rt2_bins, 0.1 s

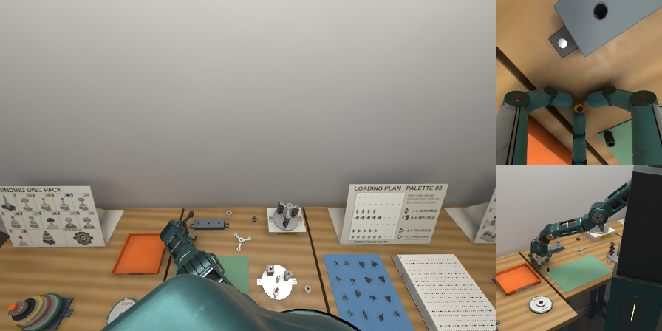R 70 527 848, 0 0 -100, -22 -98 0, 25, tips 0 -20 137, 18 11 136, -18 11 136. Base. Head 50 46. Camera 82 63 1729, 45 53 -72, 76 -65 0

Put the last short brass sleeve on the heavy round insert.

0 128 128 128 128 128 128 224 128 129 128 127 127 128 129 127 128 128 128 128 128 128
